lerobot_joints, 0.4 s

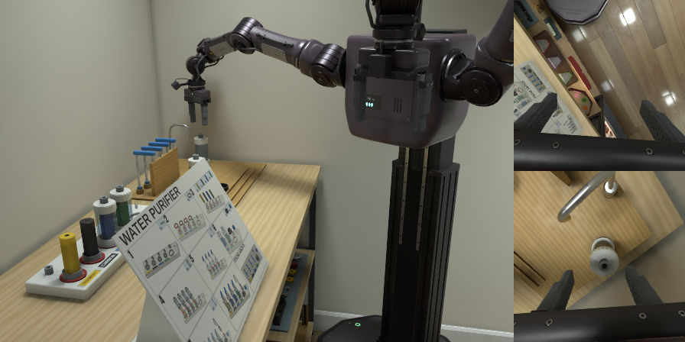R joints 141 66 90 44 68 47 -28, 137 -809 968, 0 1 -100, -2 -100 -1, 68. L joints 157 29 -139 99 -78 53 139, 461 221 1178, 0 0 -100, 0 100 0, 110. Torso joints 708. Base. Camera 1183 674 1363, -64 -70 -32, -74 68 -2
{"right_j1.pos": 140.9, "right_j2.pos": 65.7, "right_j3.pos": 89.8, "right_j4.pos": 44.1, "right_j5.pos": 68.0, "right_j6.pos": 46.7, "right_j7.pos": -28.3, "right_grip.pos": 62, "left_j1.pos": 157.5, "left_j2.pos": 28.9, "left_j3.pos": -139.3, "left_j4.pos": 98.6, "left_j5.pos": -78.2, "left_j6.pos": 53.2, "left_j7.pos": 139.4, "left_grip.pos": 100, "t1.pos": 707.8, "forward.pos": 0.0, "left.pos": 0.0, "turn_left.pos": 0.0}

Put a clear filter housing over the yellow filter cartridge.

{"right_j1.pos": 136.8, "right_j2.pos": 69.3, "right_j3.pos": 92.9, "right_j4.pos": 41.6, "right_j5.pos": 66.1, "right_j6.pos": 44.8, "right_j7.pos": -31.8, "right_grip.pos": 62, "left_j1.pos": 157.5, "left_j2.pos": 28.9, "left_j3.pos": -139.4, "left_j4.pos": 98.5, "left_j5.pos": -78.3, "left_j6.pos": 53.2, "left_j7.pos": 139.2, "left_grip.pos": 100, "t1.pos": 707.4, "forward.pos": 0.1, "left.pos": 0.1, "turn_left.pos": 0.0}
